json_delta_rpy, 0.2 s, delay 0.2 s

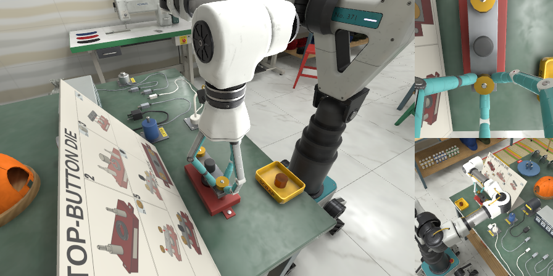R 547 83 79, 0 0 -100, -82 57 0, 23, tips 0 -18 198, 16 9 199, -15 10 199. Base. Camera 712 309 444, -38 -65 -65, -85 52 -2

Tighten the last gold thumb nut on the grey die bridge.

{"arm": {"rotation": {"roll": 0.0, "pitch": 0.1, "yaw": -25.6}, "grip": 0.05, "index": {"index_x": -1.1, "index_y": 0.3, "index_z": 0.0}}}
